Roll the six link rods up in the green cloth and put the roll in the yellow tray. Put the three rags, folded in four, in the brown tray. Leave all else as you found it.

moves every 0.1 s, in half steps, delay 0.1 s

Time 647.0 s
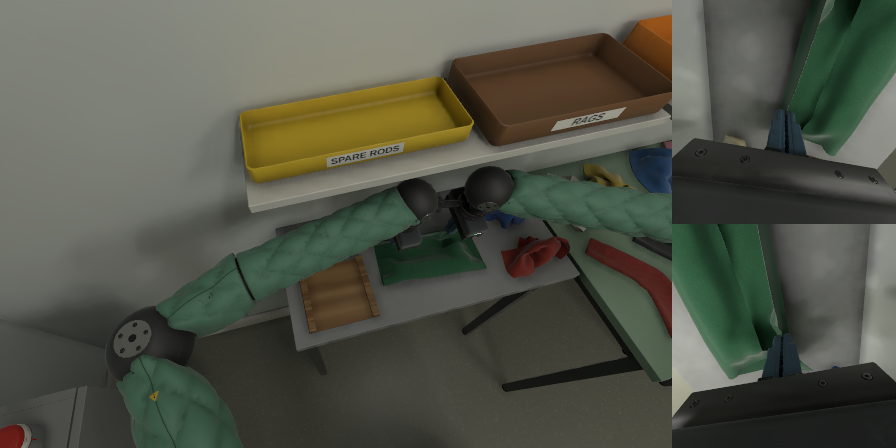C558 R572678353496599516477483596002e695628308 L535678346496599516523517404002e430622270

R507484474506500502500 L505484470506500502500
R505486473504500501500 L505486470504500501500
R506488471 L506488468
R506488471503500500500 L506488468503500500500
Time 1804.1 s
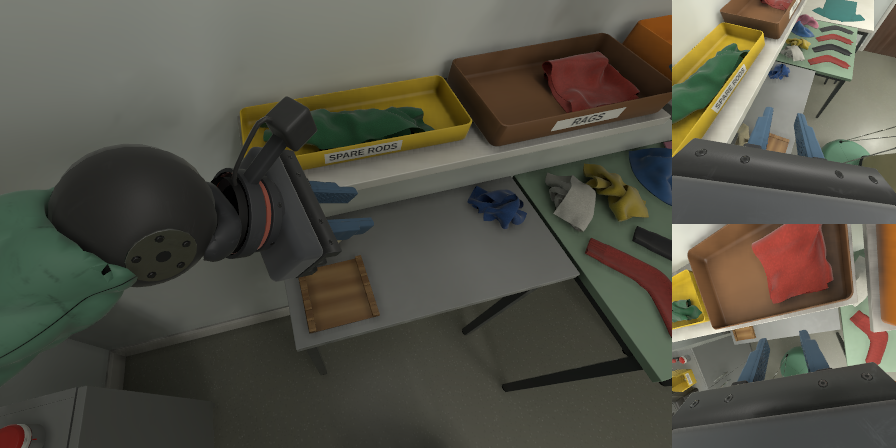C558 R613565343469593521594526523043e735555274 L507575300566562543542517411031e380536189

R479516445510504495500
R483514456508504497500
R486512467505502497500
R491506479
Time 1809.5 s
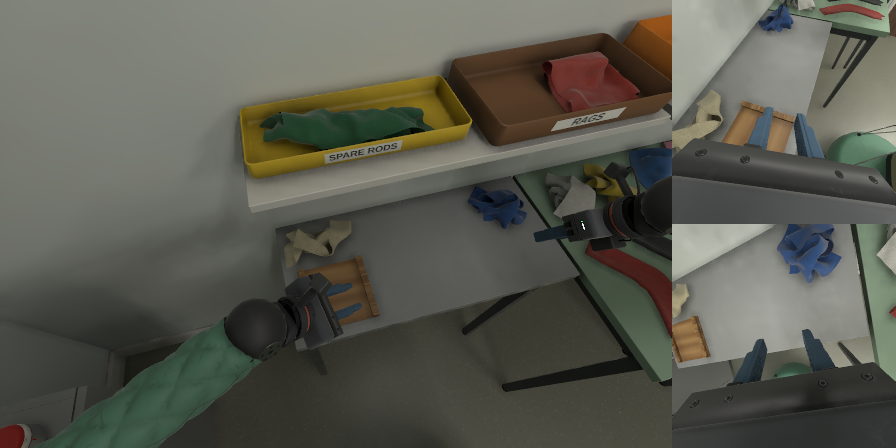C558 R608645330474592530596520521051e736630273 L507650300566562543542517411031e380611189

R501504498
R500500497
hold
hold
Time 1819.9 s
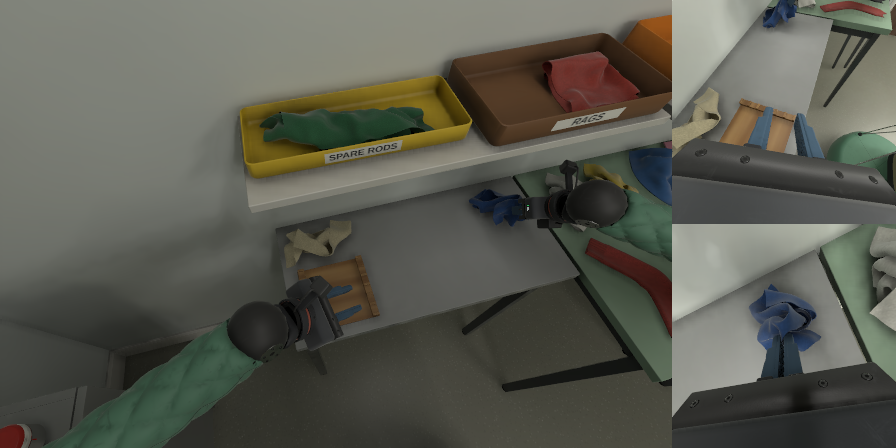C558 R612668362488585551599509509003e730643277 L507652300566562543542517411031e380614189

R494450479501490498500e499478507
R494452476503488497500e500480506 L501496498
R492452472501484496500 L503494500
R491454468500480494500 L507492501498502499500
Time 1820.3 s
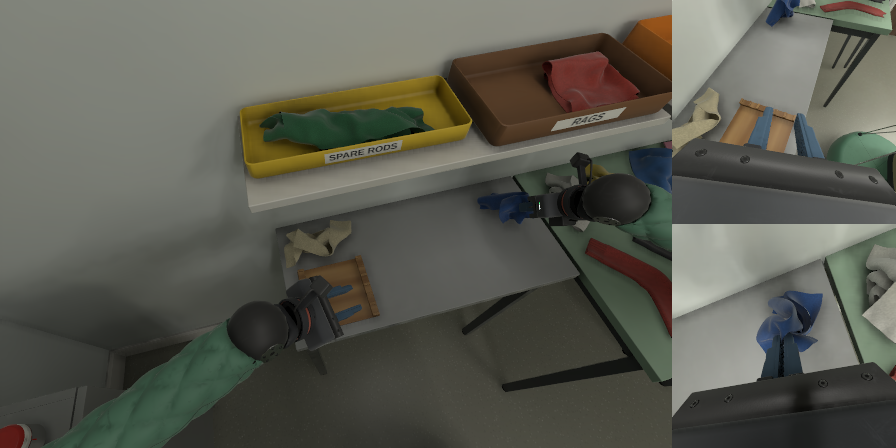C558 R611658357485584552598507517003e731639277 L507652300566562543542517411031e380614189

R488454465500478494500 L511490502
R485456463501474493500 L513488503
R483456459501470490500 L516484503500502497500
R481456457501468490500 L517484504
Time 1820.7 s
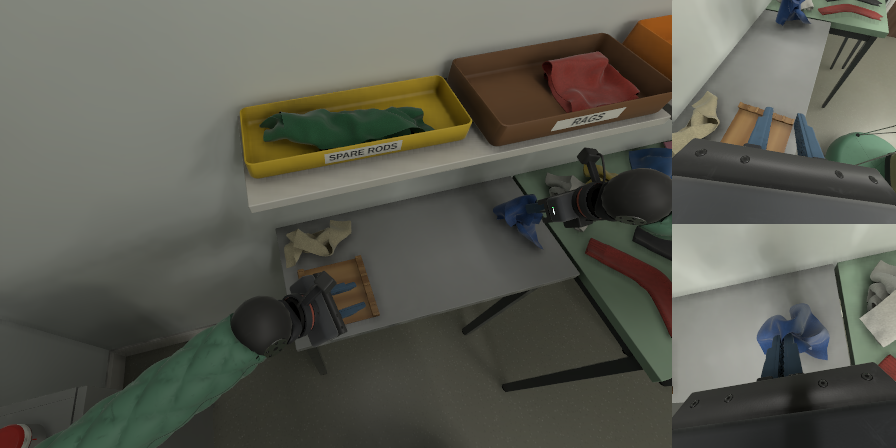C558 R608649350481585549594502534003e732635277 L509650301567561541541516410031e380613192

R480454459501468490500 L520482507500502497500
R480456459499466492500 L522480508500502497500
R480456462499466492500 L523480507498504496500
R480458465499468492500 L523480507
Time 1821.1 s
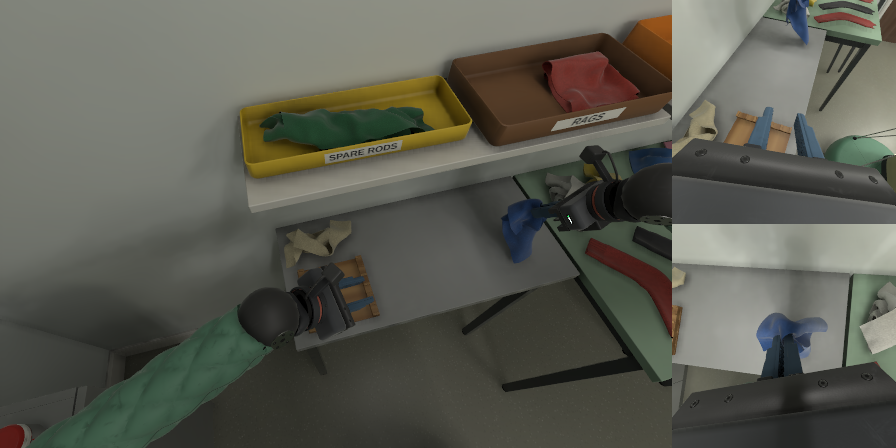C558 R604640341475587543582495557003e731631279 L514647303570560539539514409031e382613197

R478456468499468492500 L523480507500504497500
R478458470501468493500e483484520 L523478507500504497500
R478458473502466494500e486482517 L523478507498502496503
R475454473504466495500 L523478507498502496500
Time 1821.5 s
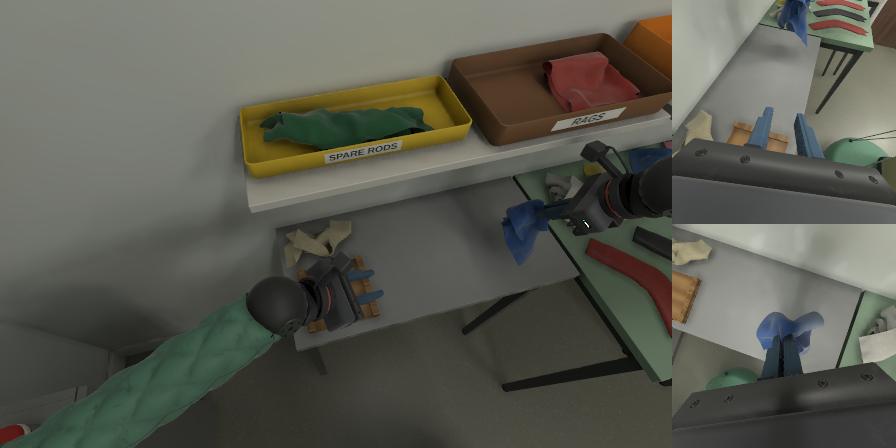C558 R599631335471588537566490575003e728627282 L519643305572559537537513408031e383612203

R473454474504466495500 L523480507500502497500
R471452475504462495500 L520482507500502497500
R473454476504462495500 L518482507500502497500
R471454475505462497500 L517484504500504497500
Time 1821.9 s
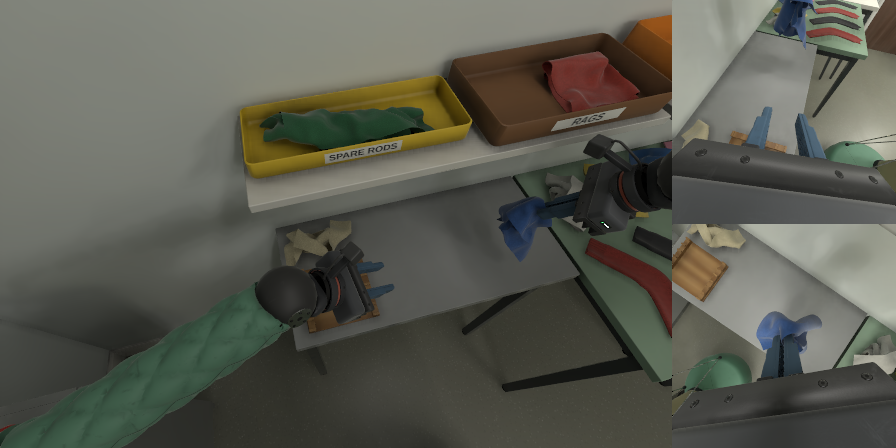C558 R593622330464588531543486589003e725624286 L523639307574557536536511407034e385611208

R471456475505462497500 L516486503500502497500
R471456475507462498500 L511488502500502497500
R473456476507464498500 L509488502e507496517
R474460478505466497500 L506492500e505494512
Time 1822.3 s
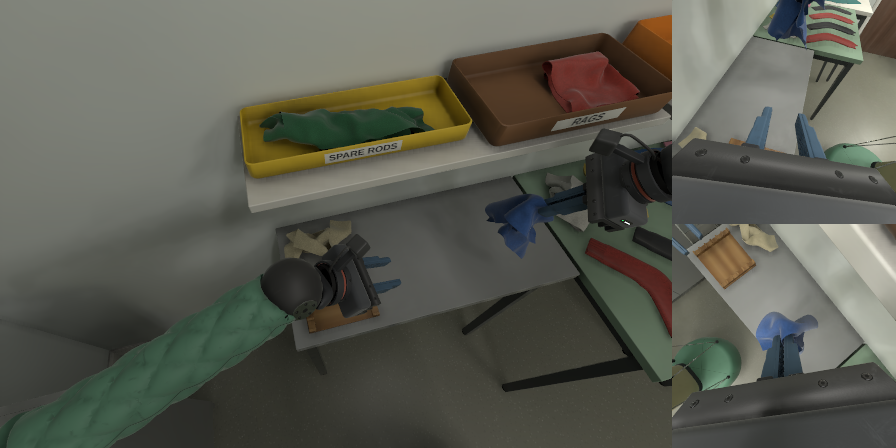C558 R587613326459588525518481597003e720622291 L525637308575556534535510407034e386611210

R477462480505468497500
R478466483506472500500
R482468484506476500500 L501498498
R486476485504480498500
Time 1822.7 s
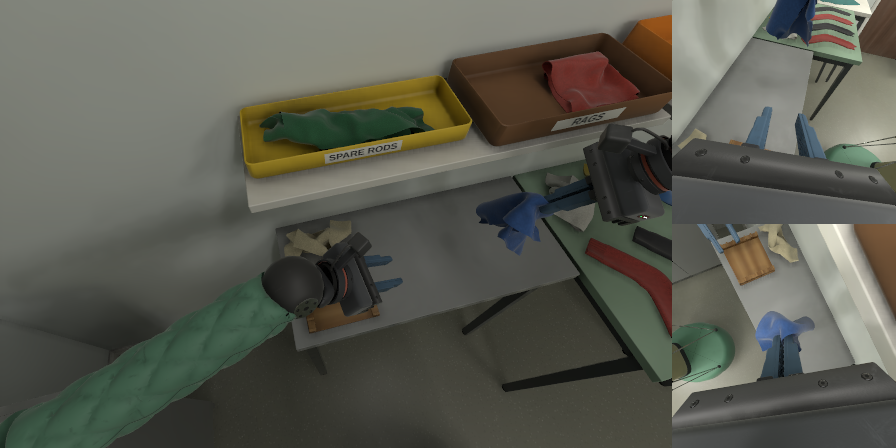C558 R583607323456587520500478597003e716621294 L526637308575556534535510407034e386610211

R489482488501484498500
R494488495
R498494496500496500500
hold
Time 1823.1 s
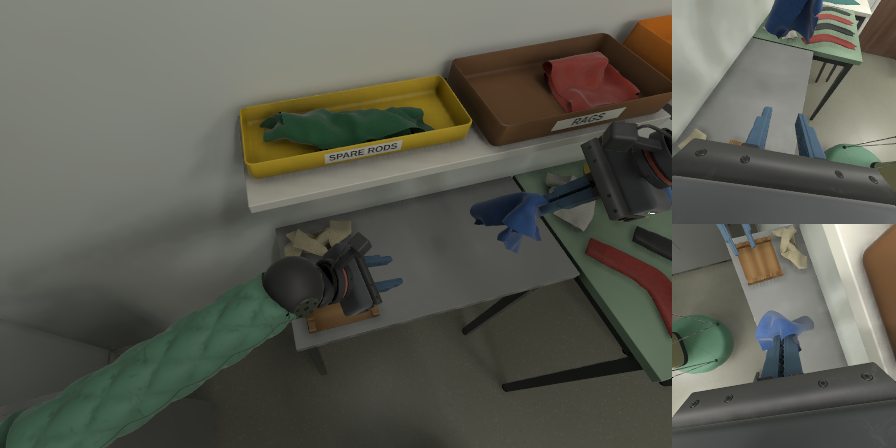C558 R581605321455588517491477597003e713620297 L526637308575556534535510407034e386610211

hold
hold
hold
L500498497
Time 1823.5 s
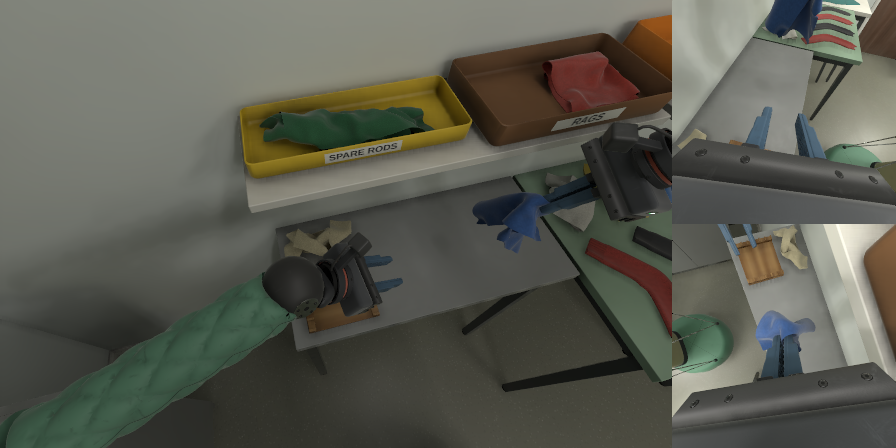C558 R581605321455588517490477597003e713620297 L526637308575556534535510407034e386610211

hold
hold
hold
hold
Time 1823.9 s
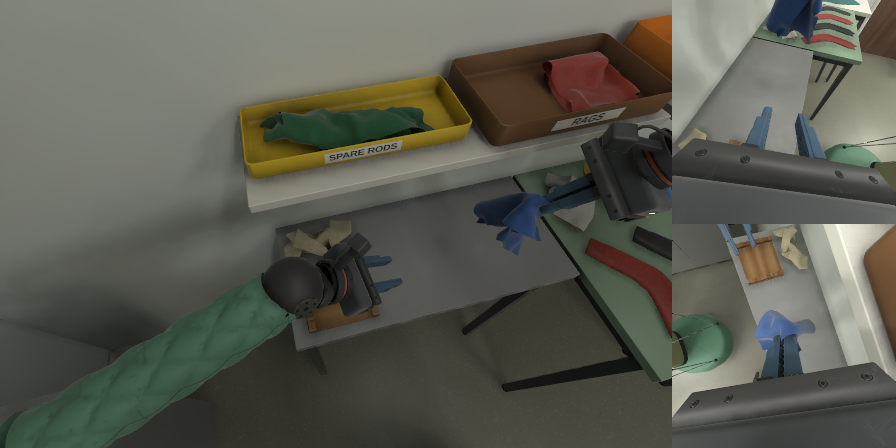C558 R581605321455588517490477597003e713620296 L525637308575556534535510407034e386610210

hold
hold
hold
hold
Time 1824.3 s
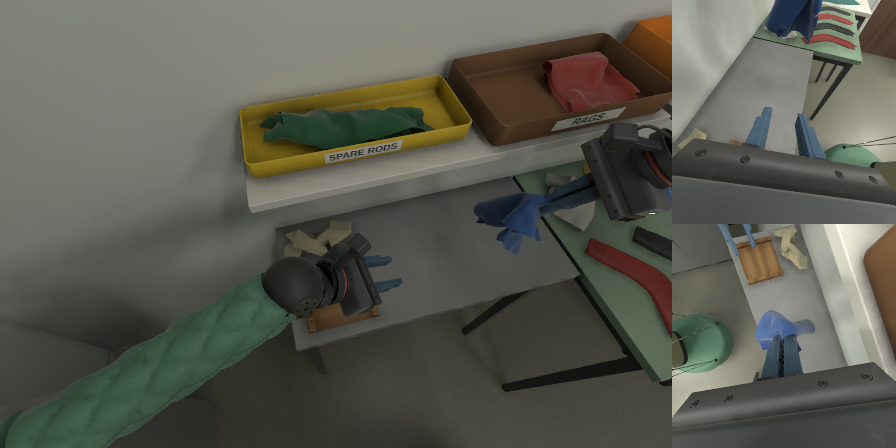C558 R581605321455588517490477597003e713620296 L526637308575556534535510407034e386610210

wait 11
L516500500500502494500
L533504502501502490500
L547508504502504486500
L554506505502504483500
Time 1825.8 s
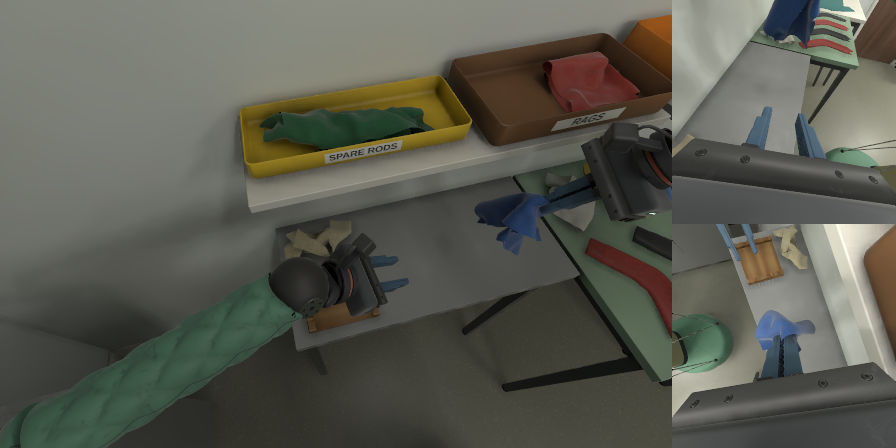C558 R581605321455588517490477597003e713620296 L531638309579552533534509406034e387613214

L563508504501506480500e523538549
L565508504503506479500e523540549
R500496497 L570510505504506477500e528548553
L567514505501506477500e528558550
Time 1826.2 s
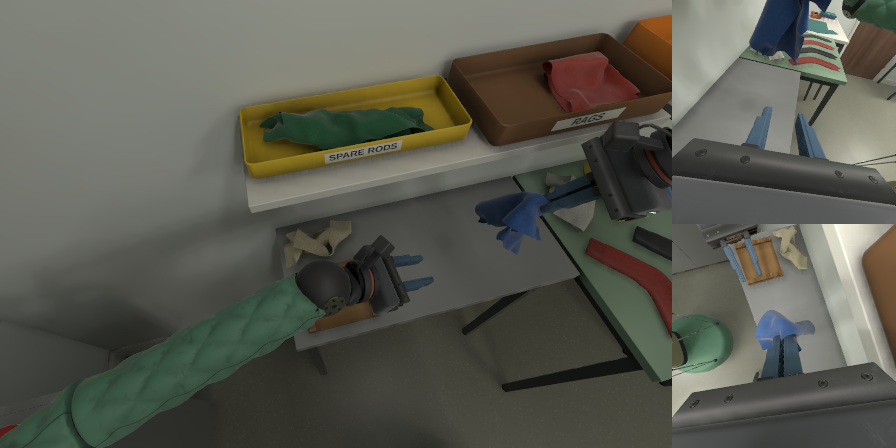C558 R581605321455588516490477597003e713620297 L544641310587539530531505405034e392620224

L567508505501506477500
L564508502503506479500
L557506502503506481500
L550506503502504483500
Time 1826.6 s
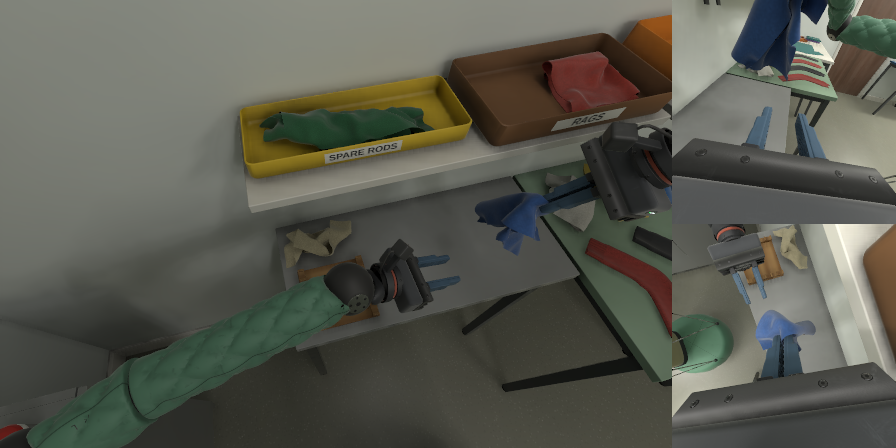C558 R581605321455588517490477597003e713620297 L557643311593525526527502404034e398632233

L543506503502504486500e530564529
L531504501502502489500e523550520
L517498499
hold
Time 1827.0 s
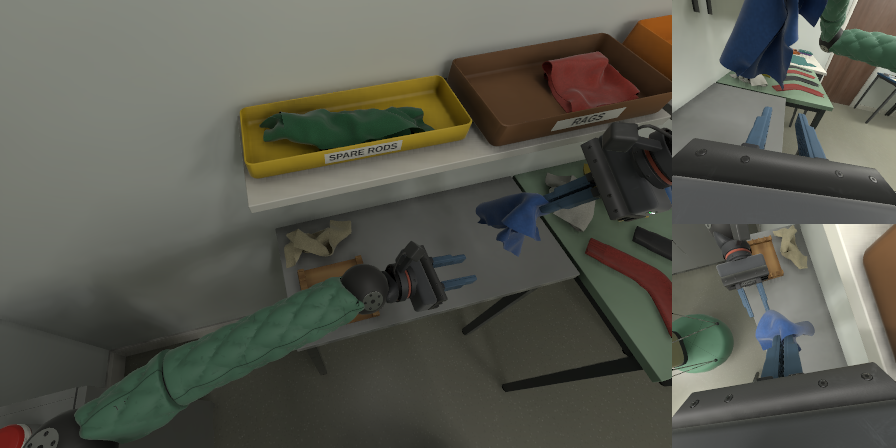C558 R581605321455588517490477597003e713620297 L564645312595517525525500403034e402639237

hold
hold
L500498497
hold
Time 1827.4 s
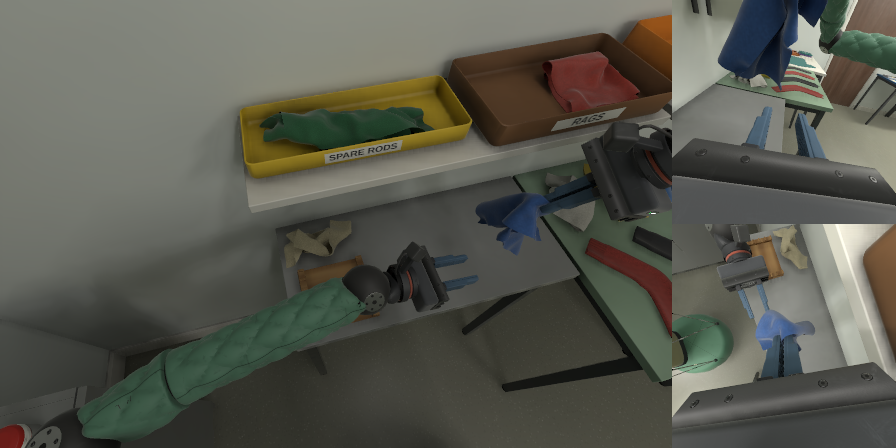C558 R581605321455588517490476597003e713620297 L564644312595517525525500403034e402639237

hold
hold
hold
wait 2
L514500502501498498500
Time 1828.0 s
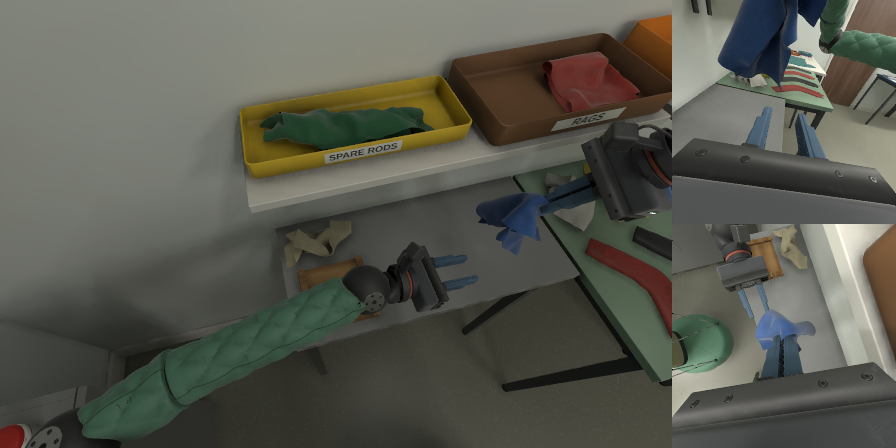C558 R581605321455588517490477597003e713620297 L564645312595517525525500403034e402639237

L529502506501494496500
L535502509501492496500
L533502510501492496500
L533500508501492496500
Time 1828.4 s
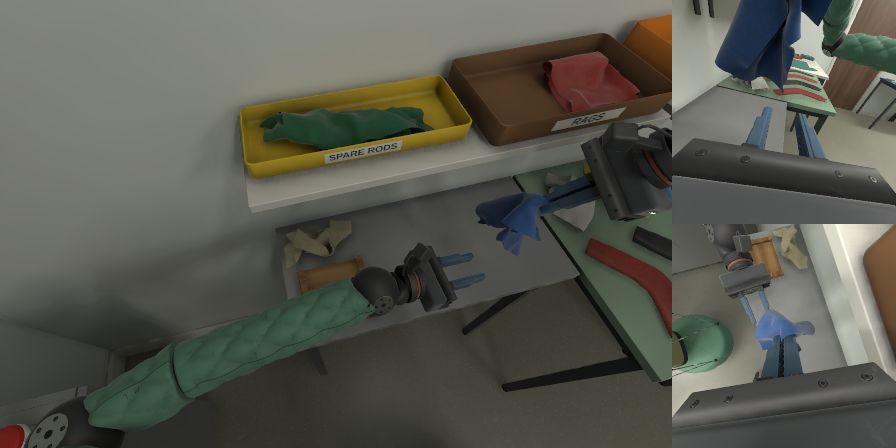C558 R581605321455588517490477597003e713620297 L570645314595515529529500404034e405632244

L534500503501492496500
L530498505501492498500
L530500505501494498500e545400549
L529502506501494498500e540448540
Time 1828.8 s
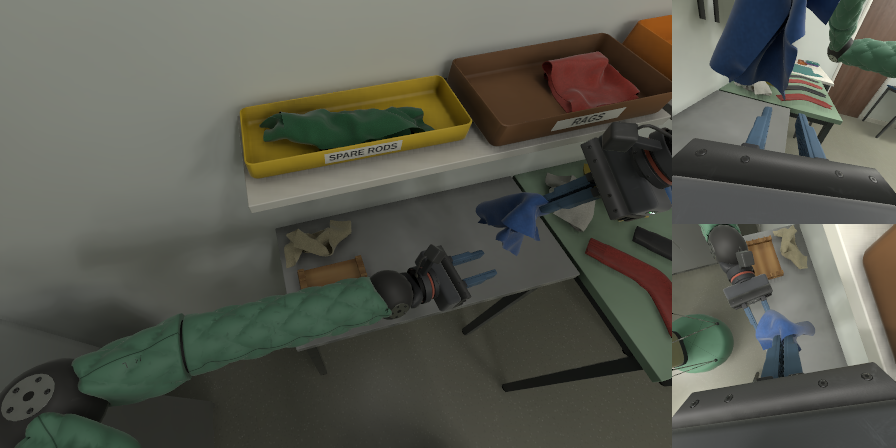C558 R581605321455588517490477597003e713620297 L576646316594512533534500406034e412604254

L530504508501494498500e544466541
L536502510501494498500e547470543
L541500511e550482543
L542498510500498500500e545494539
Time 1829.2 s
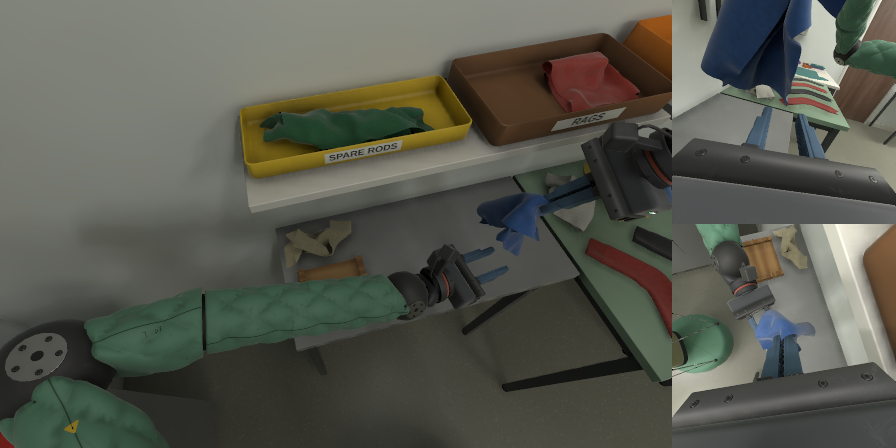C558 R581605321455588517490477597003e713619297 L582647318592510537537500407034e419596260

L539498510
L538498511
L534498513
L532496509
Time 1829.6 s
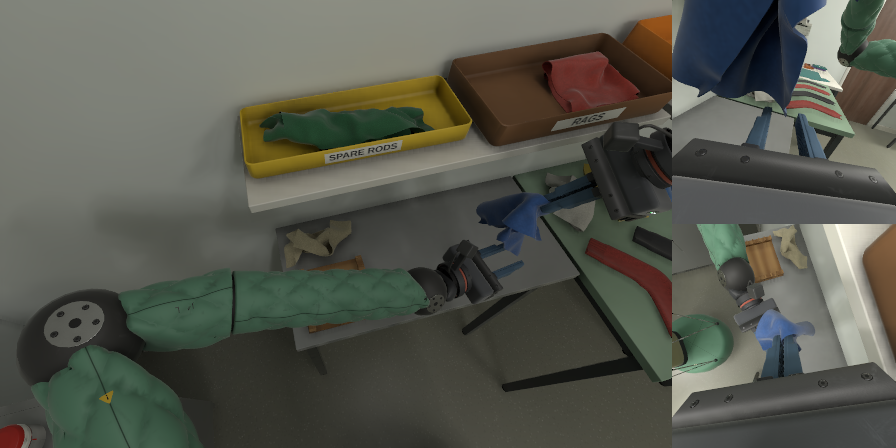C558 R581605321455588517490477597003e713619297 L591648322592510538538500407034e430592269

L526496507
L519496506
L510496504
hold
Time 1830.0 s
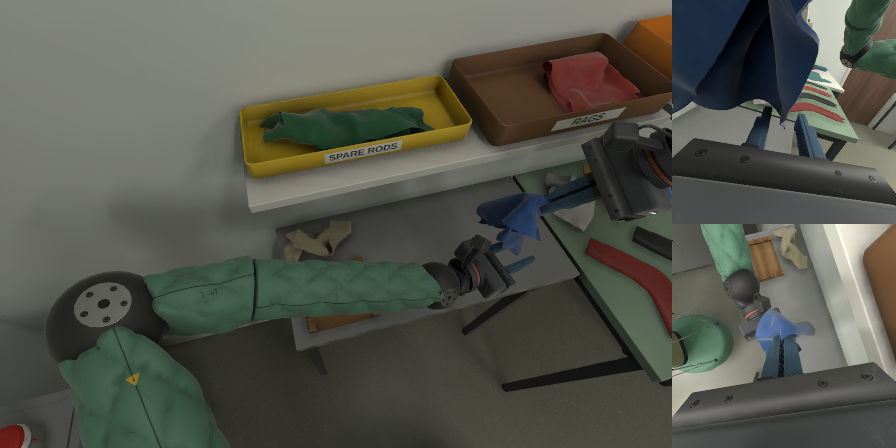C558 R582605321455588517490477597003e713619297 L596648324592510538538500407034e435591272

hold
hold
hold
hold
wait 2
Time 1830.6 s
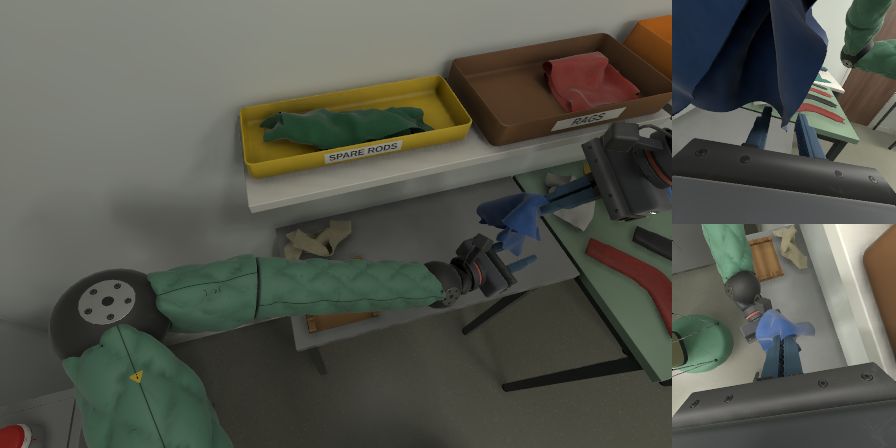C558 R582605321455588517490477597003e713619297 L597648324592510538538500407034e435591272

L498496496500500500490
hold
hold
hold
L500496497500500500490
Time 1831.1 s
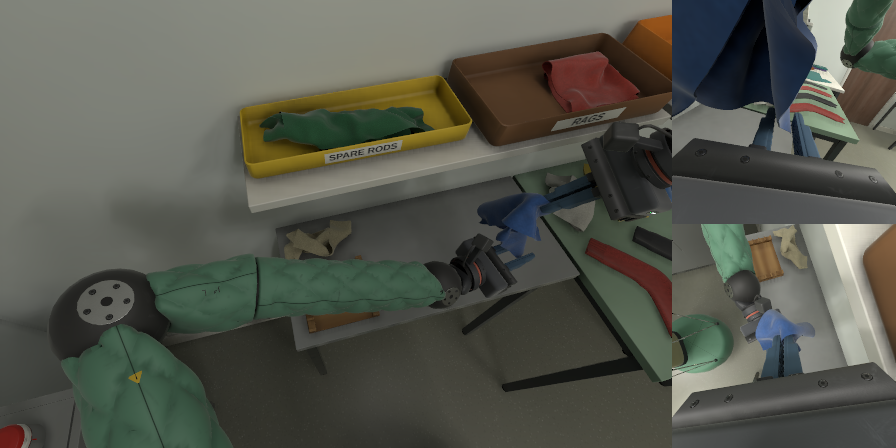C558 R582605321455588517490477597003e713619297 L596648324592510538538500407024e435590272

hold
L500496497500500500493
hold
hold
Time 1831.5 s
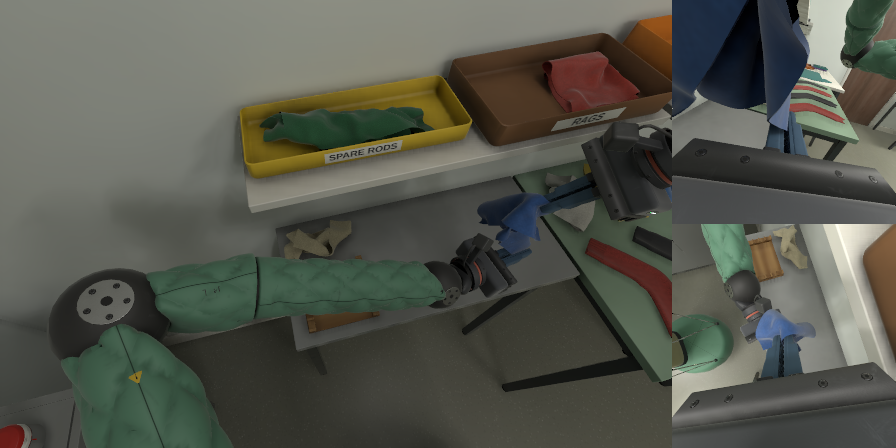C558 R582605321455588517490477597003e713619297 L597647324592510538538500407004e435590272

hold
L500498497501500498495
hold
hold
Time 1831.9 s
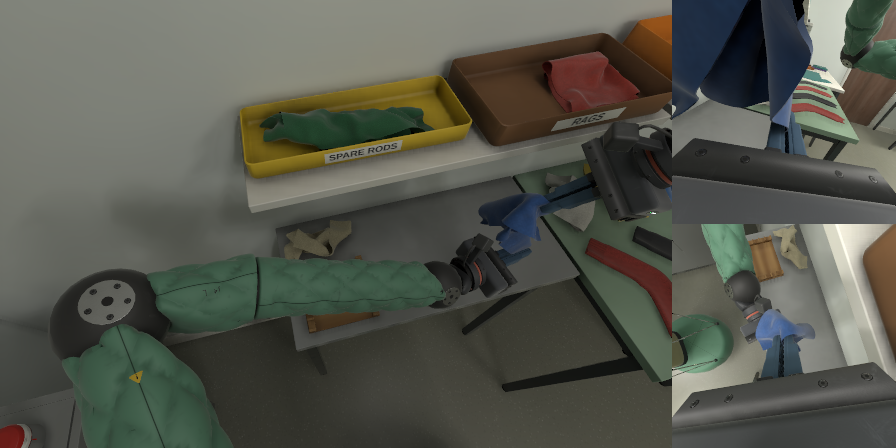C558 R582605321455588517490477597003e713619297 L597648324592510538538500407002e435591272

hold
hold
L498496496
hold
hold
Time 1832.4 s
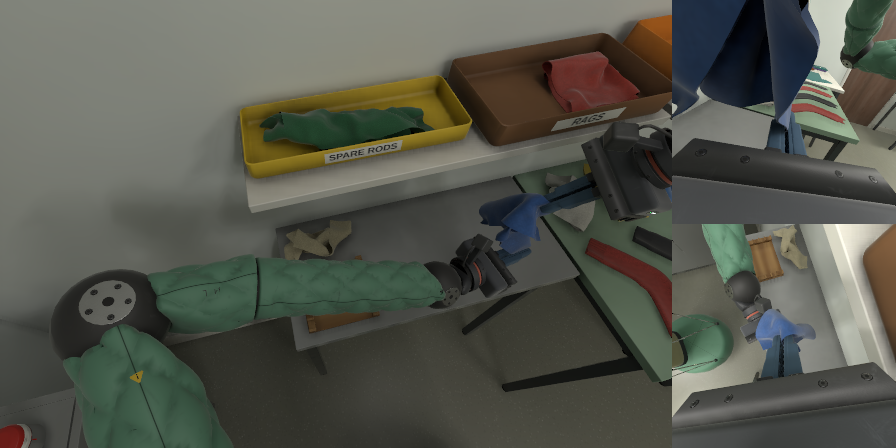C558 R582605321455588517490477597003e713619297 L597648324592510538538500407002e435591272

R501498498502500501500 L484492494499500504500
L468490491498500509500
R504500498500500503500 L452486488496500510500
R505500497 L444486486496500510500
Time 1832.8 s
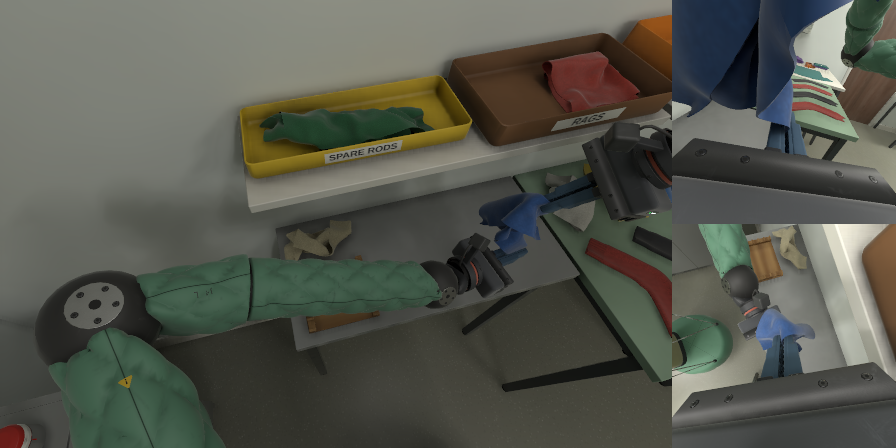C558 R582605321454587517490476597003e714620296 L592647323592514538538501407002e431586268

R507502498499500502500 L439484485497500513500
R506502500500500503500 L437482485495500515500
R507504501499500504500 L434482485495502515500
R508504499499500504500 L432482484497502516500
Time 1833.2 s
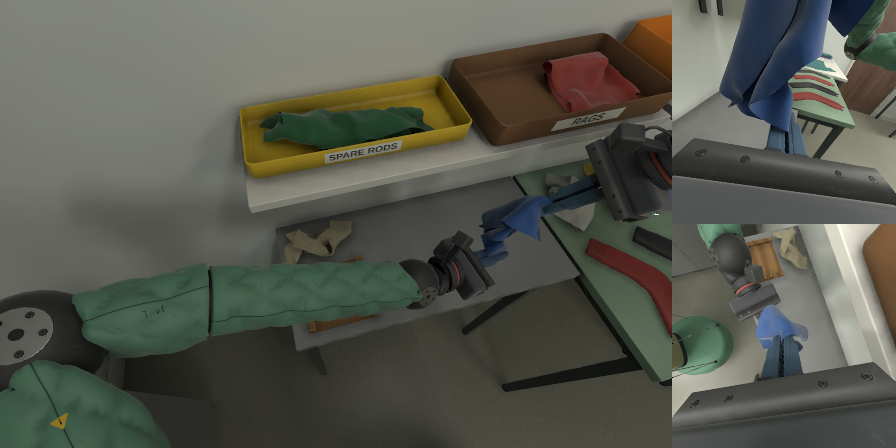C558 R584606322452586517491476597003e717622294 L579644320590523537538501408002e421578257

R506504500499500504500 L432480486496500517500
R504504498499500504500 L437478485496500517500
R503506497499500504500 L444478486496500517500
R500506497500500506500 L448476487496500517500
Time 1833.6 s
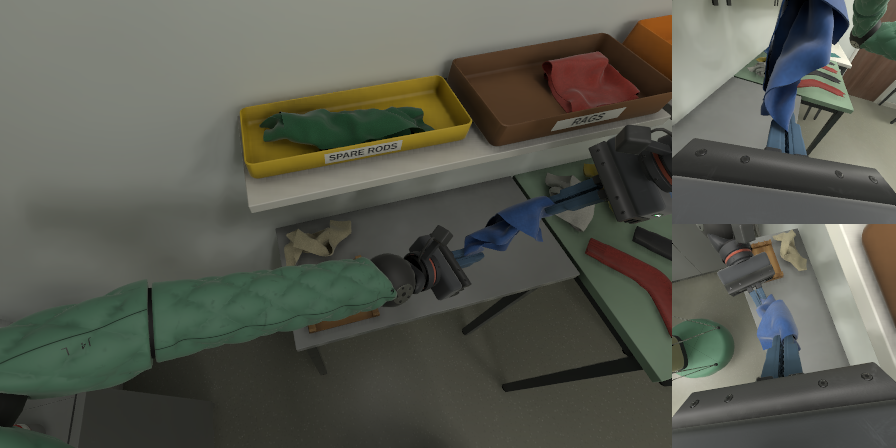C558 R585607322449585516492477597003e719624291 L566640318587534536537503407002e414570245

R497510497499500507500 L454474489496500517500
R496516499498500509500 L455472490497500519500
R493524499495498512500e512526486 L455464490497500519500
R490528496495498515500e514528483 L458460490499502520500e489472464
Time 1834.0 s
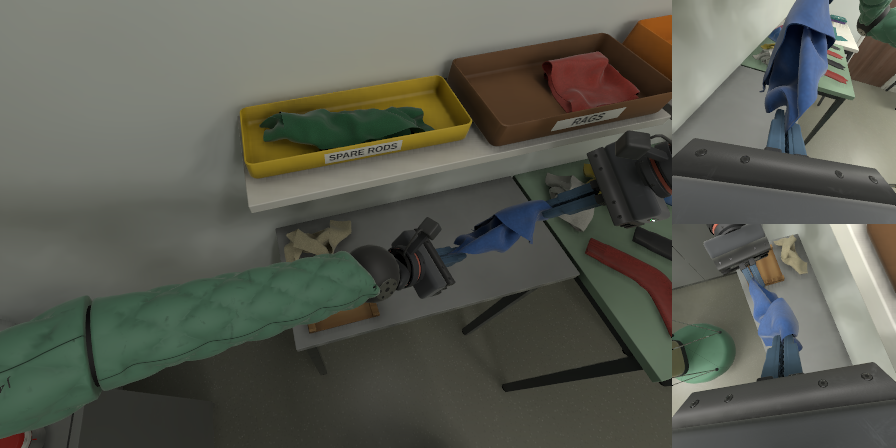C558 R585610322445582515493478597003e721626289 L557636316582545535537505407002e411563237

R488536495494498516500 L460458492499502520500
R485538495494498516500 L461456493497502521500
R484542497494498516500 L463454494497500521500
R484540497494498516500 L468454494499500520500
